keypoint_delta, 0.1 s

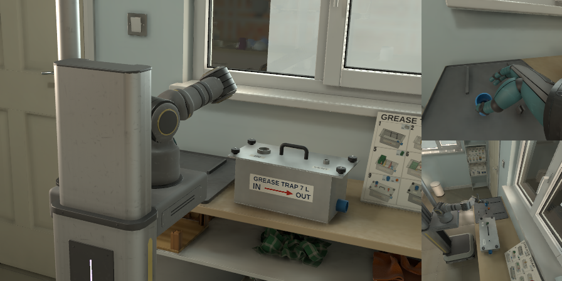R -165 595 1947, -35 74 57, 85 0 52, 57, tips 13 4 104, 18 74 106, 4 74 105. Base. Camera 692, 1 28 96, 100 -3 0

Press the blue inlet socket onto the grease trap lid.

R495531507496499497503499502t500501500i500500500m500500500 B500500500
